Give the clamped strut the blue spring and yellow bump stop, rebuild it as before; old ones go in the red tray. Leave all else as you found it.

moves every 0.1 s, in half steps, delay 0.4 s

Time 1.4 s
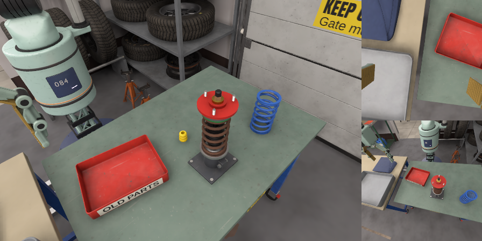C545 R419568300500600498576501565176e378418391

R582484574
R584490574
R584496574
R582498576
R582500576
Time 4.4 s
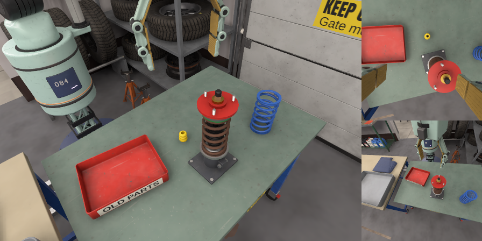C545 R499559362499600500597501524126e415418422

R539522496498532498460
R538526498500534500462
R535526496500534498500
R533528496498534498500
R527528497498534498500
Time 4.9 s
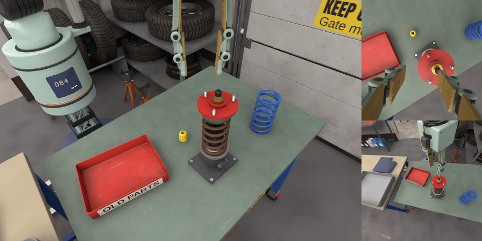C545 R510565361499600500600501492054e424425419

R522532499498532498500
R512540499500526498500
R506542501500516498500
R502532500498508498500
R500522502
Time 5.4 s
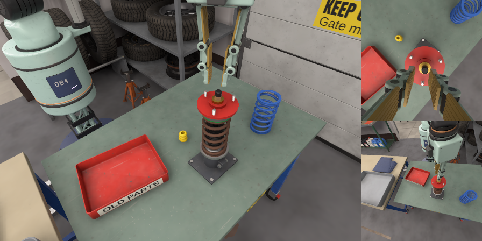C545 R518573360499600500592501460030e432432416

R500510500
hold
hold
R500498500500500500478
R500500500
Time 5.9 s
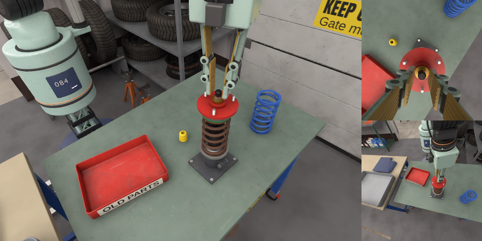C545 R519580360500600500588500453030e434434415

hold
hold
hold
hold
hold
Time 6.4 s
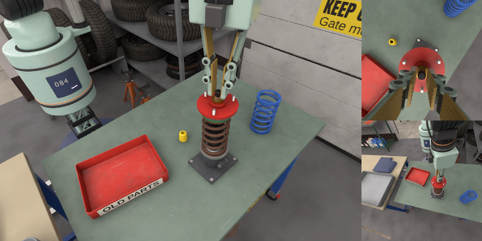C545 R519580360500600500588500453016e434434415

hold
R500494500
R500488500
R500480500
R500470500
R500462502
R500466504
